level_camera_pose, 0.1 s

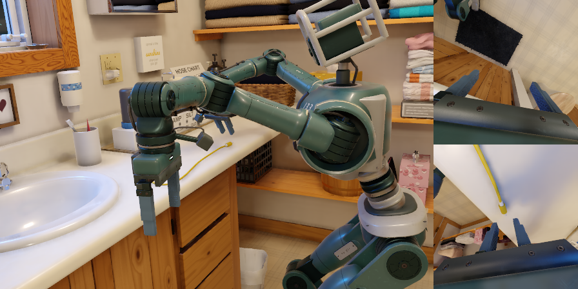R 18 378 1574, 30 86 40, -79 -1 61, 32. L -115 319 713, 0 100 0, -25 0 -97, 110. Base. Camera 442, -1 26 96, 100 5 0
R505594643530586540421499561032 L471580428500600500475500403110 B500500500

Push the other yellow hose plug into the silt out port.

R505602643531586541420500560032
